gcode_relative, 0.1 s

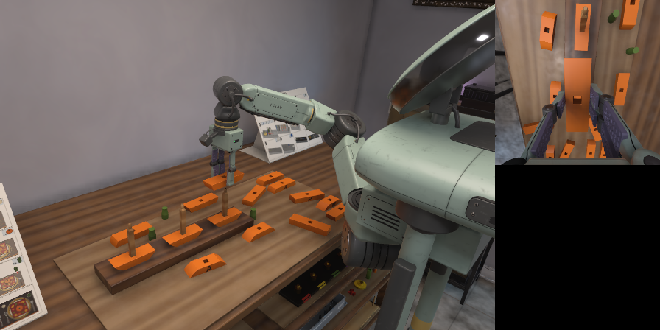R 654 55 195, 0 1 -100, 100 2 0, 37. Base. Camera -35 686 654, 63 -66 -41, -71 -71 6

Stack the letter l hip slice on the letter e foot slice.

G91 G1 X1.0 Y-2.0 Z-2.6 A0.2 B0.0 C-0.4 S28.4
